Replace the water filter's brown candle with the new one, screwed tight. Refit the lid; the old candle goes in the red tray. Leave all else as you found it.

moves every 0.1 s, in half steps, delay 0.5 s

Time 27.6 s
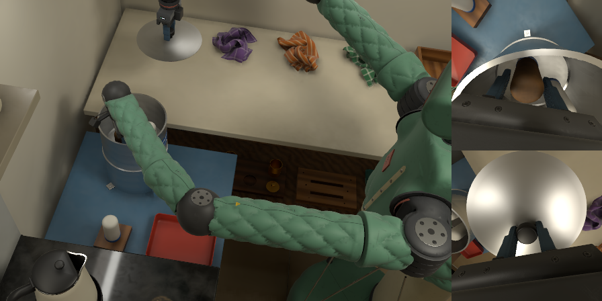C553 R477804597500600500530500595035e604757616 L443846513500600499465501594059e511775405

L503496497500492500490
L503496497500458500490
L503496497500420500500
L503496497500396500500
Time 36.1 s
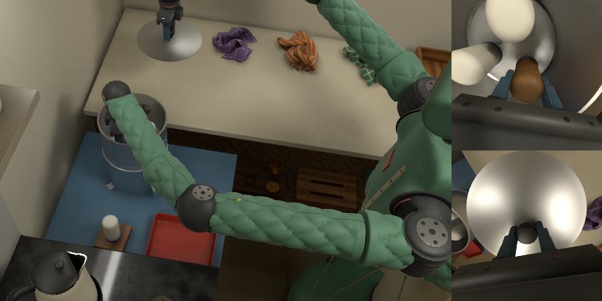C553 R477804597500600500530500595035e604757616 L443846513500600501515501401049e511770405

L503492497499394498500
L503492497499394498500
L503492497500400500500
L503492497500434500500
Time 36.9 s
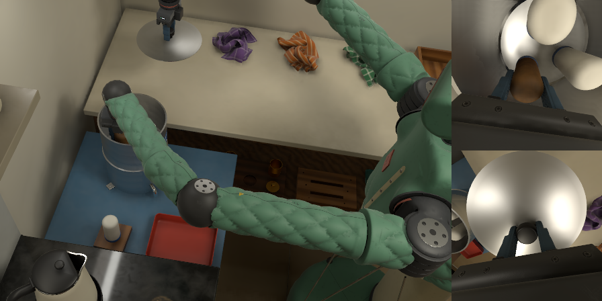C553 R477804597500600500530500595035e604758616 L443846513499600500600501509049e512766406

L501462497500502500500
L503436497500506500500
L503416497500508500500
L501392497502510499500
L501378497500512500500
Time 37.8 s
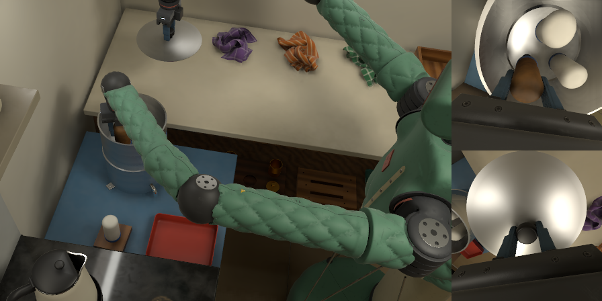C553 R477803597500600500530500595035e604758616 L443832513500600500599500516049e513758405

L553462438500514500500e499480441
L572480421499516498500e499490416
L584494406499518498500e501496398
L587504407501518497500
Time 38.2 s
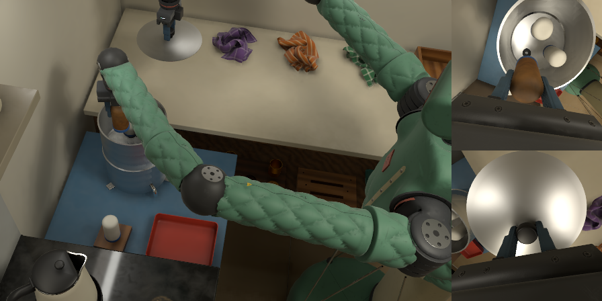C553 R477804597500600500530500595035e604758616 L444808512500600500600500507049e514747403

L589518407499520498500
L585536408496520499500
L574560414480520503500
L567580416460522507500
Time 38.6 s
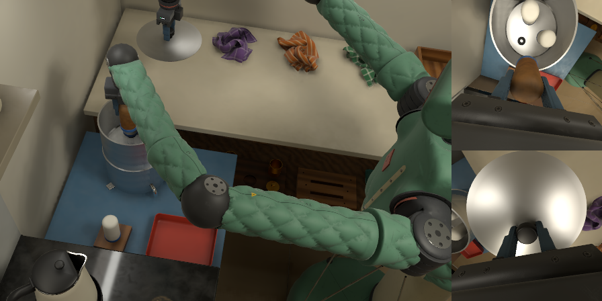C553 R477803597500600500530500595035e604757616 L456801500499600500600501496049e515741382

L553594431451520510500
L545604438451518512500e489510548
L538612443454518513500e486516558
L535608446455518515500
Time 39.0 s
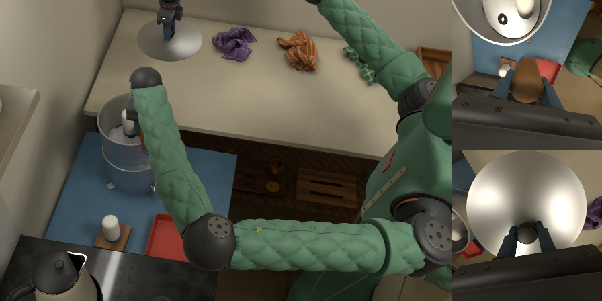C553 R478803597500600500531500595035e604758617 L473807481499600498598501482049e517741361

L535610446455518517500
L535610448456518519500
L536610450458518519500
L533604453458518520500e485548592
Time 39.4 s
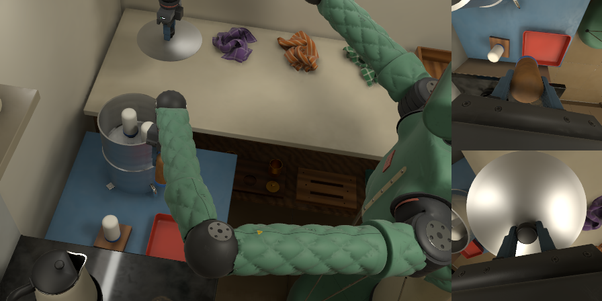C553 R477804597500600500530500595035e604758616 L483827467489594467595501469049e517741366

L531600456461518522500e486552591
L528584463467516520500e490552584
L524564471475512515500
L516542480482508510500
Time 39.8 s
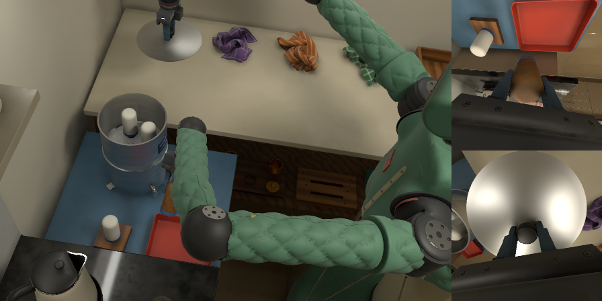C553 R477803597500600500530500595035e604758616 L489850456472577443590500457049e514746379

L509520489
L504506494497500503500
hold
hold
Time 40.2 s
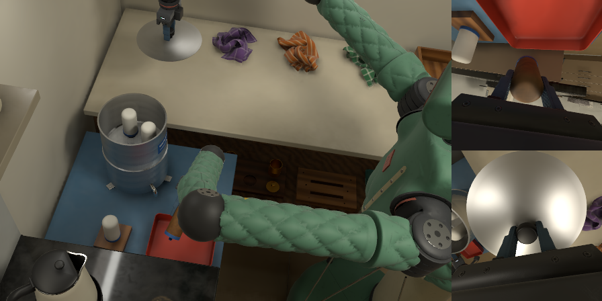C553 R477804597500600500530500595035e604758616 L495869448455555430584500446049e512754394

hold
hold
L502498499
hold
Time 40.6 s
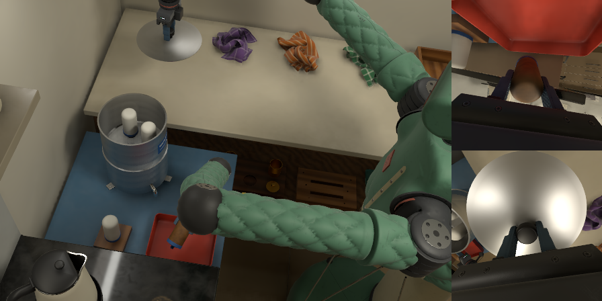C553 R477803597500600500530500595035e604758616 L496874446452550428583500444049e512757396

L502498499
hold
hold
L501516497
L501538497
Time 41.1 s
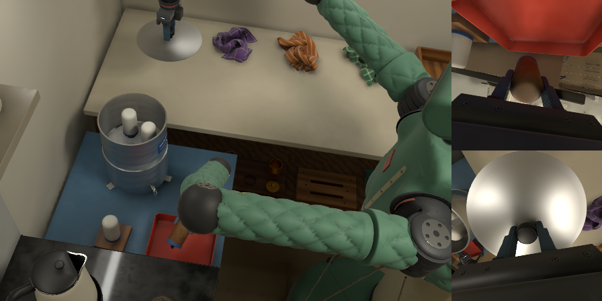C553 R477804597500600500530500595035e604758616 L496874447452550428583500444049e512757397

L501556497
L501558497
L501548497e498546524
L503534497500500500526e499534522
L504514499
hold
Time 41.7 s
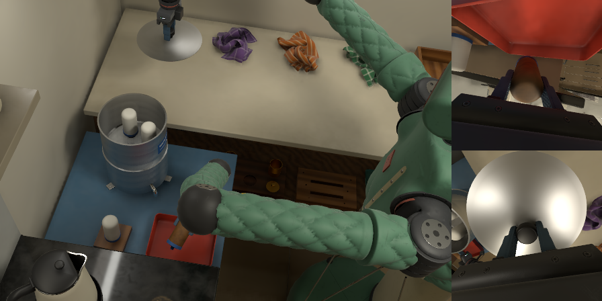C553 R478803597500600500530500595035e604758616 L496879447452550428583500445049e511763398

hold
hold
hold
L503478503505500496500
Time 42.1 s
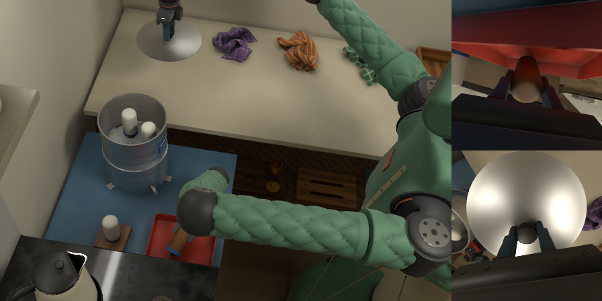C553 R477803597500600500530500595035e604757616 L496889447452549427583500445062e511768401

L507456508511500494500
L508426516518500490500
L503410520523500486500
L477404518531500479500e507440426
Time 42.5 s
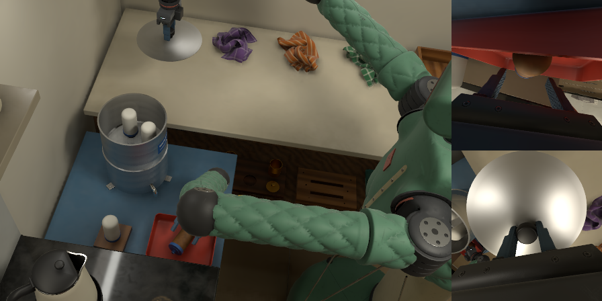C553 R477804597500600500530500595035e604757616 L496889447452550428583500445075e511768401

L451418512536500475500
L419438504540500474500
L396456499542500473500
L380468494542500473500
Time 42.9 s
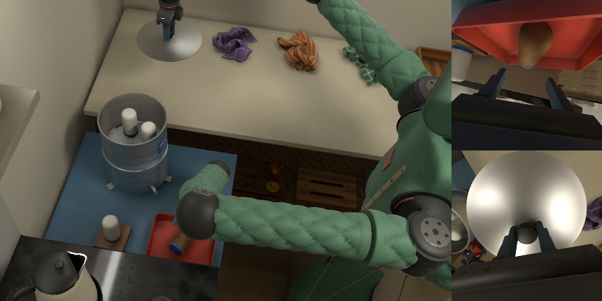C553 R477804597500600500530500595035e604757616 L497876450456561434583500444075e511758392

L377478493542500473500e505532435
L377486493542500473500e502544455
L378490495540500476500e498560469
L384500495538500476500e495572485
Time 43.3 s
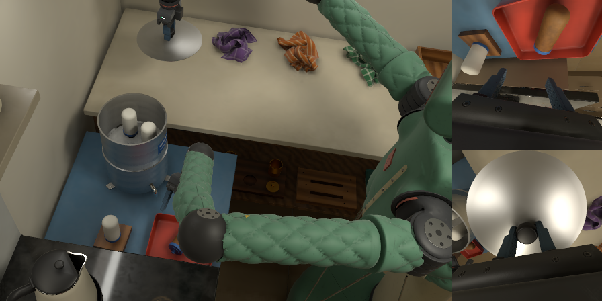C553 R478803597500600500530500595035e604757616 L482863452469583453583499444075e513751370

L392504494535500480500
L420506495526500485500
L446504495520500489500
L476504498511500494500
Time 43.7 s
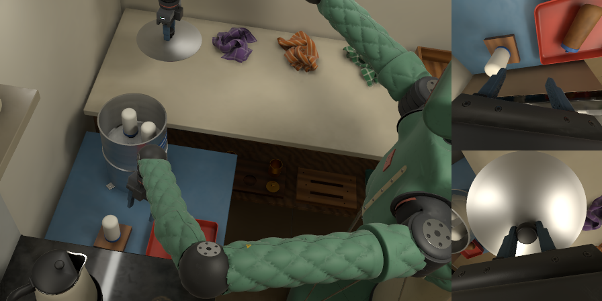C553 R478804597500600500530500595035e604757617 L457860452487597479583499444075e515758356

L493500498
hold
hold
L502514499
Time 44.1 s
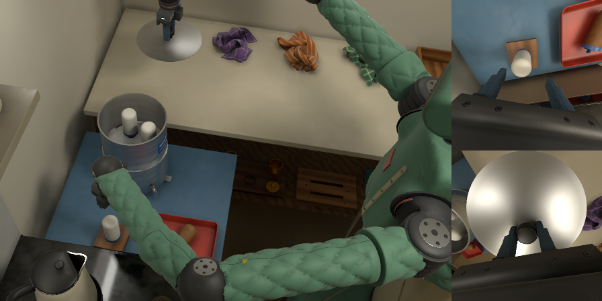C553 R477804597500600500530500595035e604757617 L439861451500600498583499444075e514767355

L501532497
L501550497
L501558497
L501564497
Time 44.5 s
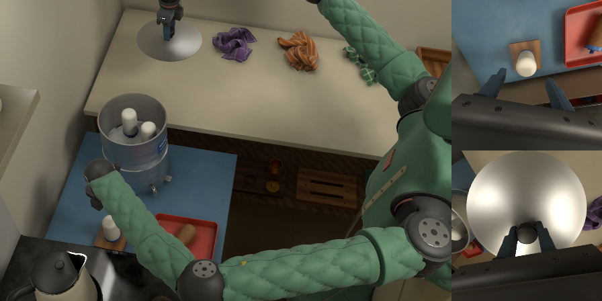C553 R478803597500600500530500595035e604757617 L438861451500600500583500444075e514768355

L501560497
L503550497
L503536497
L501518497
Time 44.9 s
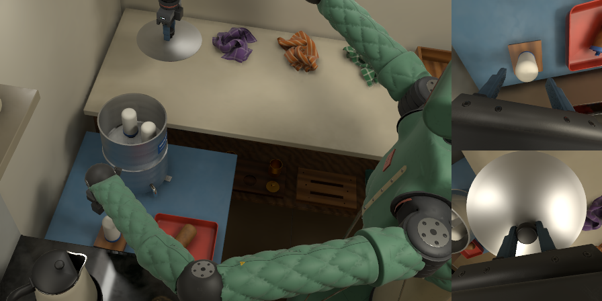C553 R477804597500600500530500595035e604757617 L438870452501600500583499444075e514773356

L501504497
hold
L501496497500500500460
L501496497500500500460
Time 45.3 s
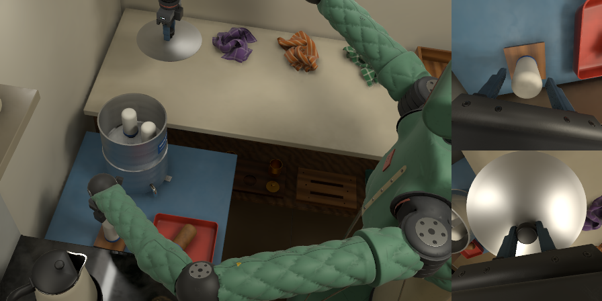C553 R477804597500600500530500595035e604757617 L438882451501600500583500444075e513779358

L501496497500500500460
L501496497500500500460
L501496497500500500490
L501496497501500502490
L501496497501500502490
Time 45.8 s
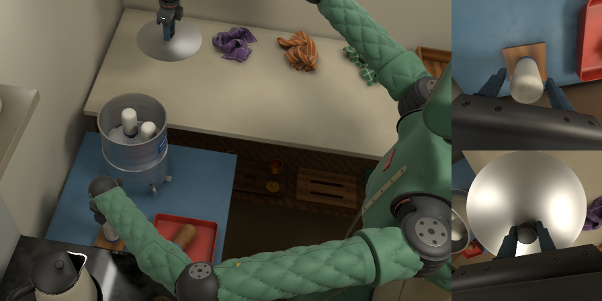C553 R478803597500600500530500595035e604757617 L438882451501600500583500444074e513780359

hold
hold
hold
hold
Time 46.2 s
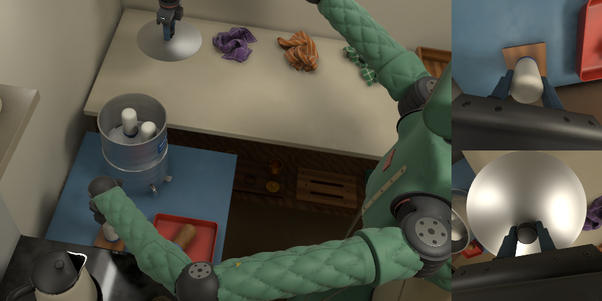C553 R477804597500600500530500595035e604757617 L438882451501600500583499444049e513780359

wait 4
L503478497
L503458497500498500500
L502432499500494500500e496476514
L503414503500488500500e495470516
L503388514500484500500e496456520
L505376526500480500500
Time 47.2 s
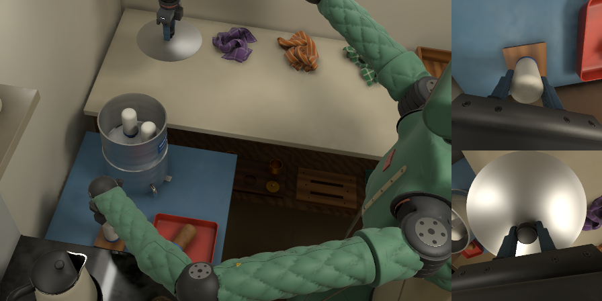C553 R477804597500600500530500595035e604757617 L438882451500600500583500444049e513779358

L505372539500478500500
L506370542500478500500
L504368543500478500500
L506370542502478499500
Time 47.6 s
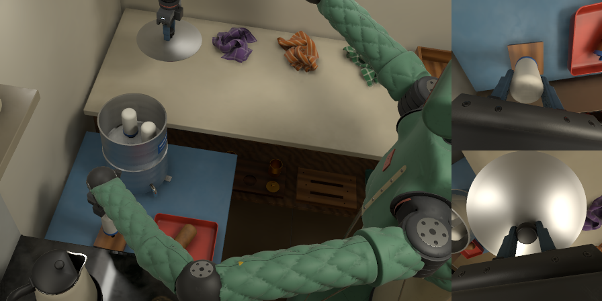C553 R477803597500600500530500595035e604757617 L438865453500600500587500451049e514770356

L506372542502478499500e497454554
L507372544500478500500e498450562
L507380559500476500500e497458577
L509392575500476500500e496466594
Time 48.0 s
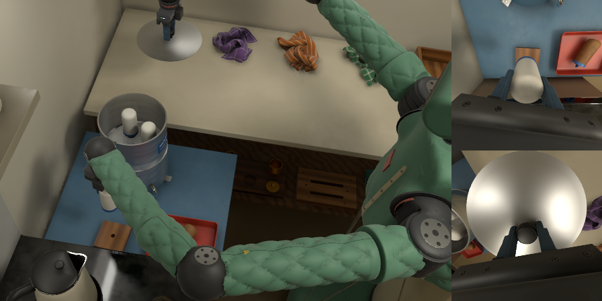C553 R477804597500600500530500595035e604757617 L439839461500600500594500465049e514757360

L510420598500476500500
L511442614500474500500
L513470626500476500500
L514488622500478500500
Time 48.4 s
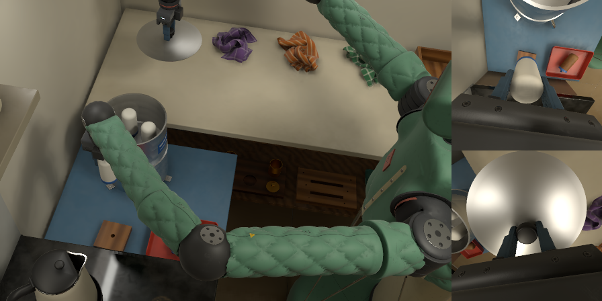C553 R478803597500600500530500595035e604757617 L440814472500600500598500481049e515745368

L514512603501482502500
L509530577501484502500
L506556542
L505580520
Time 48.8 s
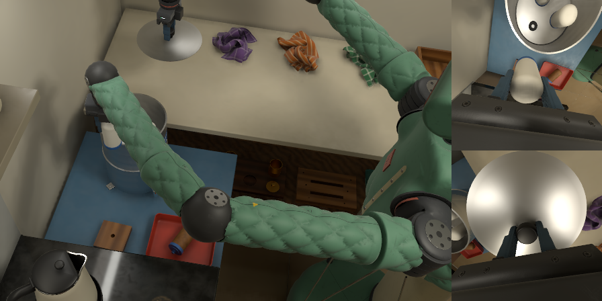C553 R477804597500600500530500595035e604757617 L441801495501600500600499499049e515740389

L501596504
L502602499
L504598499
L504594499
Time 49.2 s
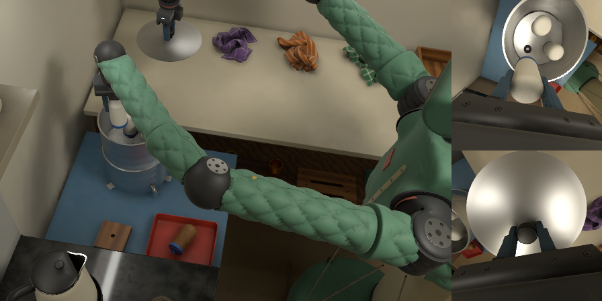C553 R477804597500600500530500595035e604757616 L443808512500600500600500510049e515744406

L503574497
L503550497
L503524495
hold
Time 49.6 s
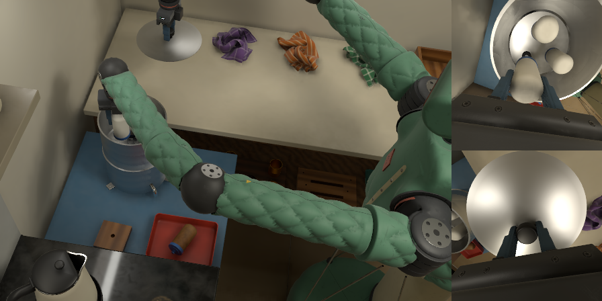C553 R477804597500600500530500595035e604757616 L443829514500600500600500510049e513754407

hold
hold
L501504497
L501512497
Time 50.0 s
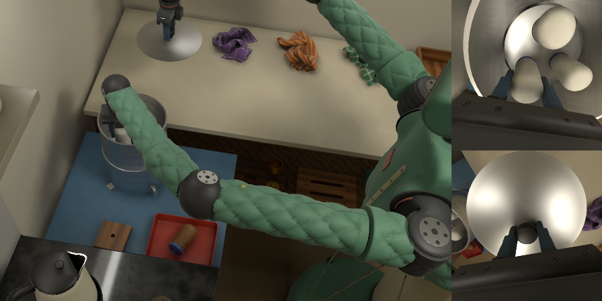C553 R477804597500600500530500595035e604757617 L443841514500600500600500509049e512761408

L501514496
L501508496
L503506495
L503506497500506500500
L503502497500544500500
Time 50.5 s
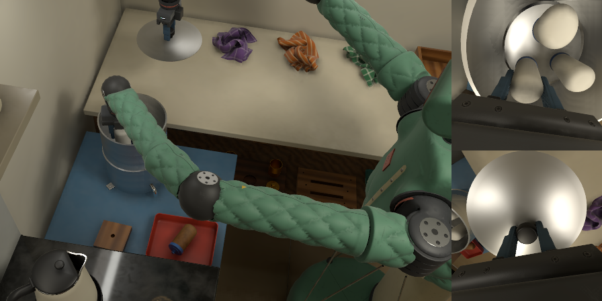C553 R478803597500600500530500595035e604757617 L443842514500600500600500509049e512762408

L503500497500586500500e502526531
L503500497500610500500
L503500497500610500500
L503500497500614500500
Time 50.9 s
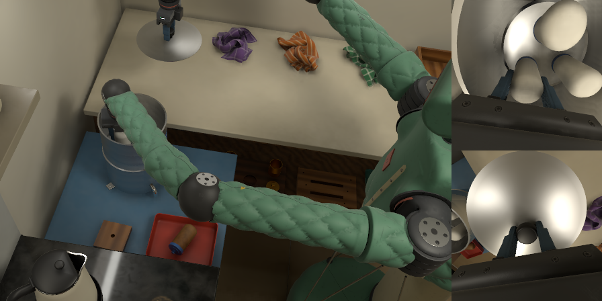C553 R477804597500600500530500595035e604757617 L443845513500600500600500509049e512763408

L501500497500614500500
L501500497500614500500
L501500496500614500500
L501500496500612500500
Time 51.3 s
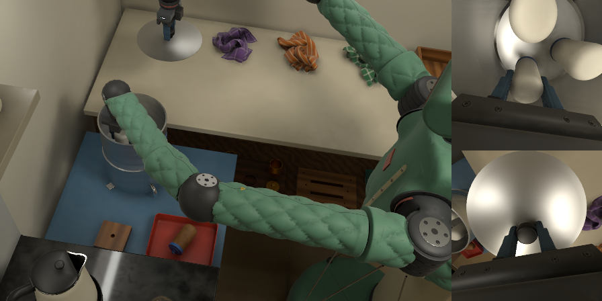C553 R478803597500600500530500595035e604757616 L443846513500600500588500452049e512765407

L501500496500612500500
L501498497500610500500
L501498497500612500500
L501498497500612500500
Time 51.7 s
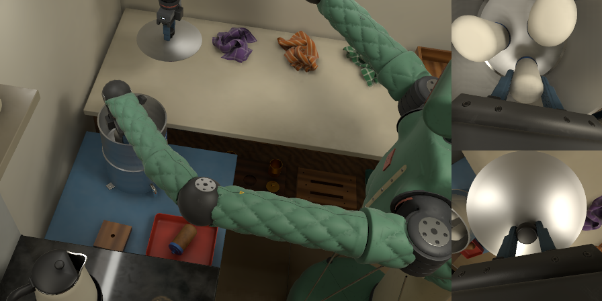C553 R478803597500600500530500595035e604757616 L444846513500600500525500403049e512767407

L499498498500612500500
L499498498500614500500e504522530
L499498498500614500500
L499498498500610500500
